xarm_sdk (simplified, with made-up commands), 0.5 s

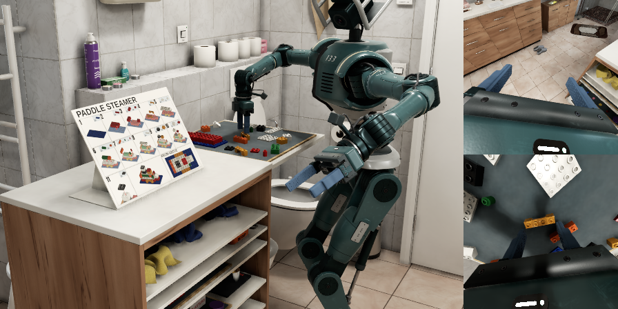R 385 -290 929, 0 -1 -100, -29 96 -1, 61. L 355 837 1098, 82 33 -47, 23 -94 -25, 110. Base. Camera 570 1891 1506, -6 -95 -30, -100 6 0
right.set_servo_cartesian([384.6, -290.4, 929.2, -179.3, -0.2, -163.0])
right.set_gripper_position(469)
left.set_servo_cartesian([355.4, 837.2, 1098.3, -151.8, -57.5, -10.6])
left.set_gripper_position(850)
base.move(0.0, 0.0, 0.0)

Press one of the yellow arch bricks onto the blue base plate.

right.set_servo_cartesian([383.4, -291.0, 923.3, -179.3, -0.3, -163.2])
left.set_servo_cartesian([355.5, 837.2, 1098.1, -151.7, -57.4, -10.6])
base.move(-0.1, 0.2, 0.0)
